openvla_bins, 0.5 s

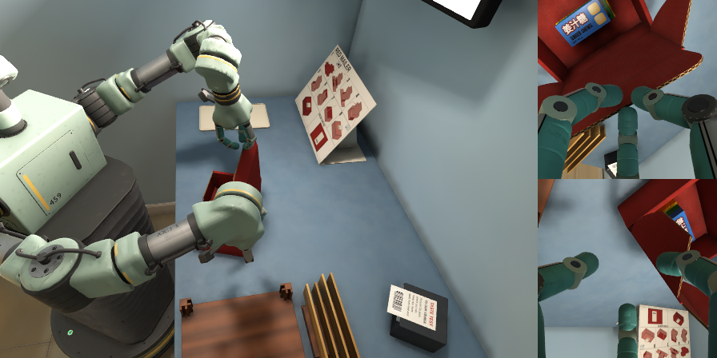R -58 125 752, -2 31 95, -24 -92 30, 56, tips 0 -36 147, 31 18 146, -31 18 147. L -71 -93 838, 12 58 81, 14 -82 56, 11, tips 0 13 145, 12 -7 147, -12 -7 147. Base. Camera 870, 5 -67 -74

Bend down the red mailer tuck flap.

129 128 128 128 128 128 100 128 128 128 128 128 128 128 128 128 110 148 153 120 159 98 22 128 129 129 128 128 128 128 128 128 128 128 128
